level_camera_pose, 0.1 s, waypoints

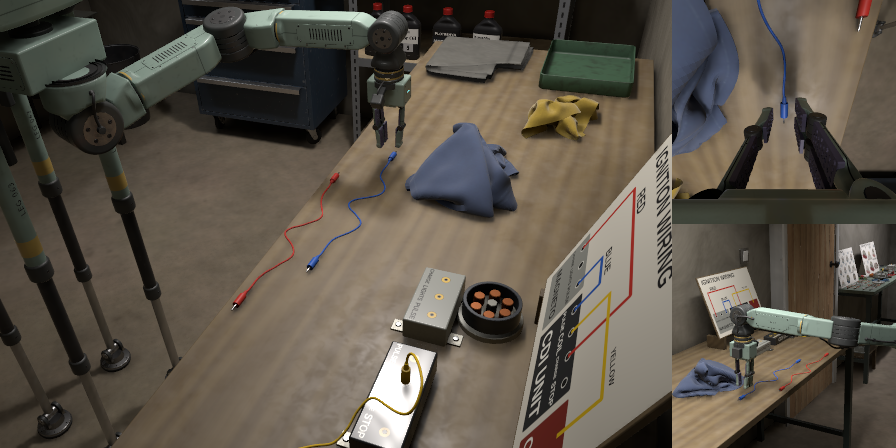R 92 649 1240, 3 100 4, -91 1 41, 27. Base. Camera 712, -3 58 81, 100 5 0
R523662560503600504409501541027 B500500500

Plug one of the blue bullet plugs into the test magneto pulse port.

R523667559503600503408501540028
